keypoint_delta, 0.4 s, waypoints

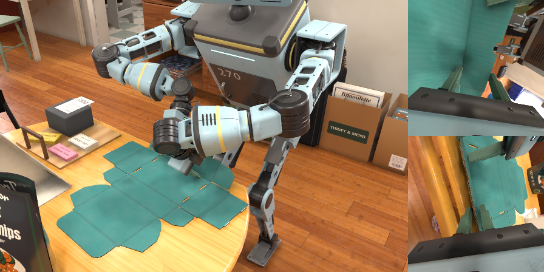R -97 666 994, -13 69 -71, -49 -67 -56, 19. L -6 653 902, 43 76 48, 51 -65 57, 61. Base. Camera 690, 0 52 85, 100 0 0

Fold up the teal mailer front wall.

R499503497490487490508513512 L499508498508487510493509492 B500500500
